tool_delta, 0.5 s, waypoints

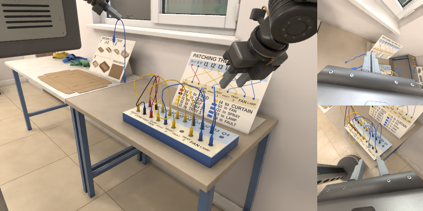R 182 161 514, -17 76 62, 96 0 26, 36. L -196 38 1165, 78 59 19, 52 -45 -72, 2. Base. Camera 1208, 1 40 92, 100 -1 0

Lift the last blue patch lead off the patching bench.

R500501500 L500500501500500500499 B500500500
